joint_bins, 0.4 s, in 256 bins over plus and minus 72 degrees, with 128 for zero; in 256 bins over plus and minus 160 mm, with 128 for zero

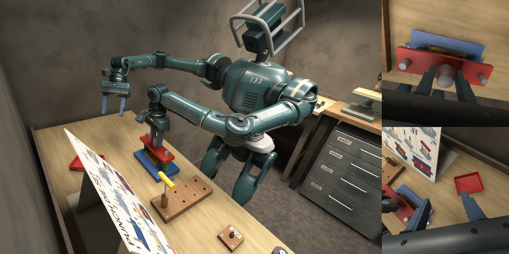R joints 90 59 -84 89 -76 59 -23, 580 -256 212, 41 48 -78, 76 -65 0, 58. L joints 79 -7 -76 66 -106 99 70, 468 -102 123, 0 0 -100, -1 -100 0, 37. Torso joints 427. Base. Camera 832 463 594, -60 -62 -50, -76 64 11

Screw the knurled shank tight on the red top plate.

128 128 128 128 128 128 128 134 125 128 132 129 124 130 197 79 128 128 128 128
